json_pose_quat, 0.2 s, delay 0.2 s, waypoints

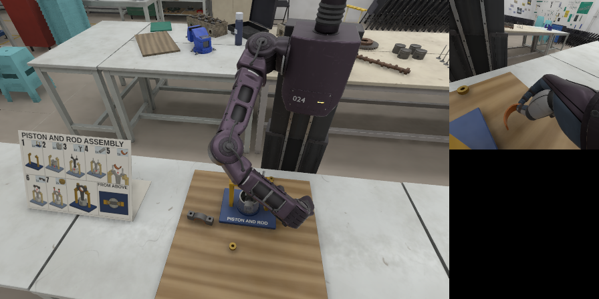R 242 33 61, -41 -32 -86, -62 78 1, 0, tips 13 35 103, 14 46 104, 6 37 53, -8 34 48, -18 34 44. Base. Camera 792 -52 789, -70 -22 -68, -30 95 0
{"arm": {"position": [0.242, 0.033, 0.061], "rotation": [0.254, 0.317, -0.910, 0.085], "gripper": 0.000, "thumb": [0.013, 0.035, 0.103], "index": [0.014, 0.046, 0.104], "middle": [0.006, 0.037, 0.053], "ring": [-0.008, 0.034, 0.048], "little": [-0.018, 0.034, 0.044]}, "base": [0.000, 0.000, 0.000]}

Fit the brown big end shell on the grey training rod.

{"arm": {"position": [0.285, 0.060, 0.140], "rotation": [0.086, 0.228, -0.970, -0.010], "thumb": [0.014, 0.044, 0.100], "index": [0.015, 0.037, 0.101], "middle": [0.005, 0.037, 0.054]}}
